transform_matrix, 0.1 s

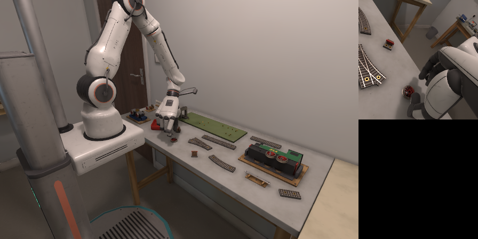R 371 -89 894, -1 -1 -100, -89 -46 1, 23, tips 23 36 155, 24 98 157, 9 62 105, -14 57 94, -30 55 84. Camera -232 -722 1376, 65 63 -42, 69 -72 -2
matrix: 0.459 -0.888 -0.009 0.371 -0.888 -0.459 -0.007 -0.089 0.002 0.011 -1.000 0.894; gripper: 0.023; thumb: 0.023 0.036 0.155; index: 0.024 0.098 0.157; middle: 0.009 0.062 0.105; ring: -0.014 0.057 0.094; little: -0.030 0.055 0.084

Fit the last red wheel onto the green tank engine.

matrix: 0.458 -0.889 -0.009 0.371 -0.889 -0.458 -0.007 -0.087 0.002 0.012 -1.000 0.874; index: 0.024 0.097 0.157; ring: -0.014 0.056 0.093; little: -0.030 0.056 0.084
